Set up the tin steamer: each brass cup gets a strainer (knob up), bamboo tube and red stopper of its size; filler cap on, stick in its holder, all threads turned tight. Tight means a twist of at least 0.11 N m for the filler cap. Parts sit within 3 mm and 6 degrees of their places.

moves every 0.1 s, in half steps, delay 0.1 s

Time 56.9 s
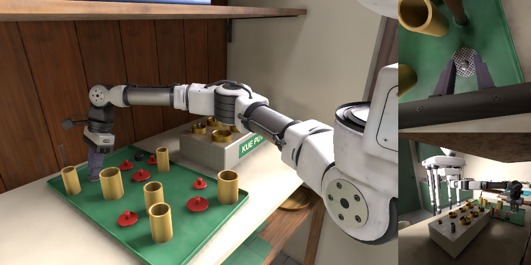C523 R419599411476595479434500575026e521544400

hold
hold
R504490501
R511470503
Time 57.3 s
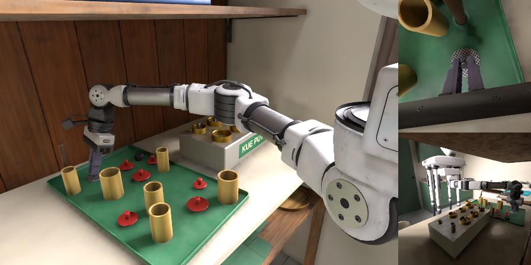C523 R419599411476595479434500575010e521544400

R533454506500502500500
R561448509500504500500
R582448512500506500500e587466525
R591452515499508499500e594468521
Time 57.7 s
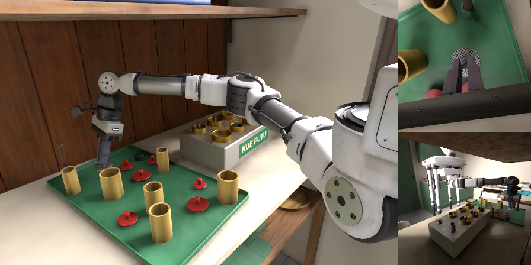C523 R428590413475595480436499577010e529540403

R594458515499508499500e597472515
R597464515499508499500e599474509
R599466515499510499500
R601470516499512499500
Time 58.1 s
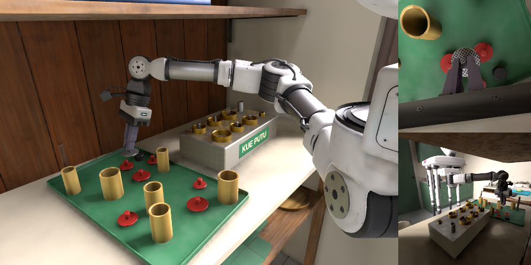C523 R449581416474595481441500581010e550534406

R601474516500512500500
R601476516500512500500e599484486
R604478516499512499500e596484481
R604480516499512499500e591488477
